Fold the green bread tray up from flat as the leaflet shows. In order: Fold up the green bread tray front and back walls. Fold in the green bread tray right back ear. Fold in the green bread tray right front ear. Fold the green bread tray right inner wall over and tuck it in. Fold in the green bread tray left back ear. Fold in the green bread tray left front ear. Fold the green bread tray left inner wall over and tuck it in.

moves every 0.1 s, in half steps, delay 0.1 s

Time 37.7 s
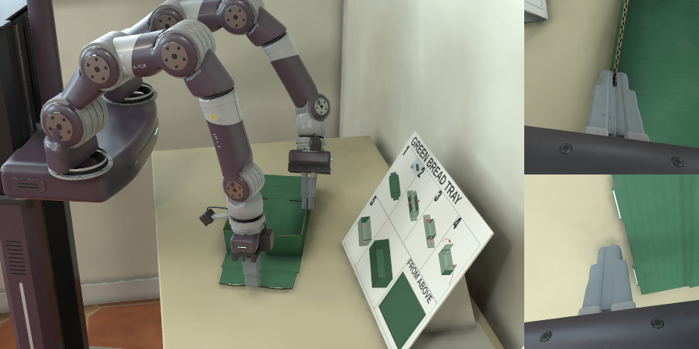C527 R491736599506600500524498597000e463615608 L521731664493586449401500514002e486626704

R500522498
R500526498
R500520498
R500510500
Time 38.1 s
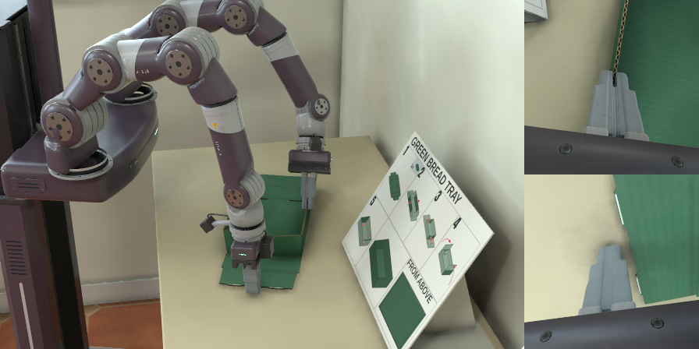C527 R491740599506600500524498597000e465618607 L521731664493586449401500514002e486626704

R499504504
R499504508
R502502512
R502502514
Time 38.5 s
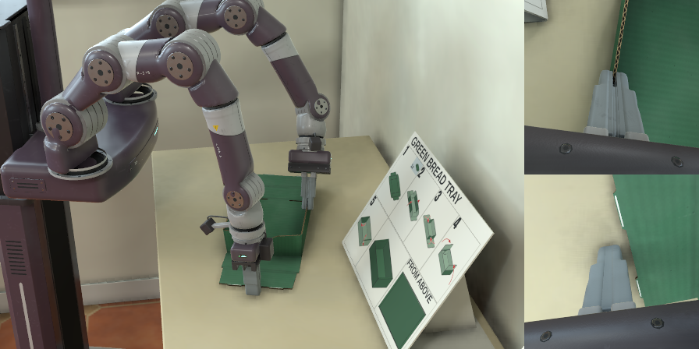C527 R491741599506600500524499597000e465619607 L521731664493586449401500514002e486626705

R502502514
R502500514
R502500512
R501500508
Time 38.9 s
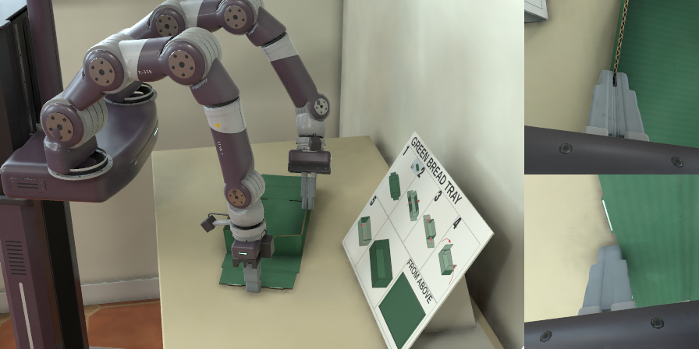C527 R491741602506600500524499597000e466619609 L521731664493586449401500514002e486626704

hold
hold
hold
R501498506506500513500
R499494504510500527500
